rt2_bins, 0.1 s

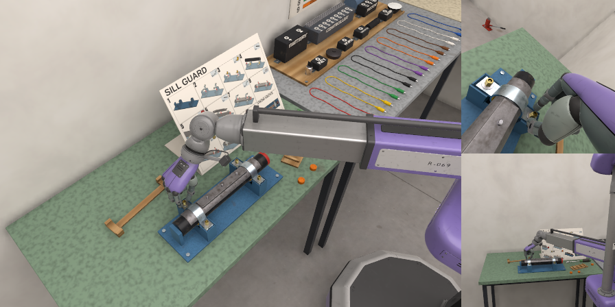R 687 479 81, 1 0 -100, 6 100 0, 1, tips 16 34 121, 16 65 123, 6 34 81, -8 30 74, -17 32 65. Base. Camera 199 811 929, 45 -48 -75, -75 -66 -2

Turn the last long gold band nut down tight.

0 128 128 128 128 128 128 249 128 128 128 127 127 128 128 128 128 128 128 128 128 128 128 128 128 128
